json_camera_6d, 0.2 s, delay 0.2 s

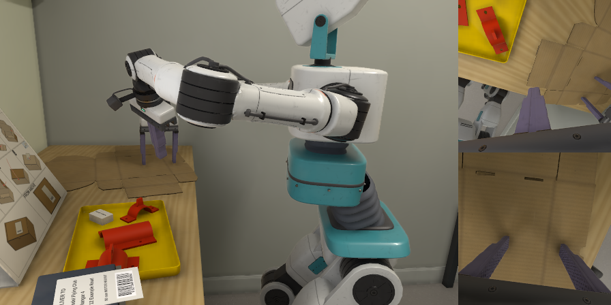R -258 28 1294, -7 93 37, 94 -5 32, 99. L -183 0 941, 2 75 66, -71 -46 54, 0. Base. Camera 1201, 3 -96 -27
{"right": {"position": [-0.258, 0.028, 1.294], "rotation": [-0.319, -0.370, 0.873, 0.945, -0.052, 0.323], "gripper": 0.099}, "left": {"position": [-0.183, 0.000, 0.941], "rotation": [-0.708, 0.482, -0.517, -0.706, -0.456, 0.541], "gripper": 0.000}, "base": [0.000, 0.000, 0.000]}

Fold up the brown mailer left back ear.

{"right": {"position": [-0.201, 0.041, 1.286], "rotation": [-0.242, -0.282, 0.928, 0.970, -0.035, 0.242], "gripper": 0.100}, "left": {"position": [-0.175, 0.012, 0.934], "rotation": [-0.472, 0.651, -0.594, -0.880, -0.384, 0.279], "gripper": 0.000}, "base": [0.000, 0.000, 0.000]}
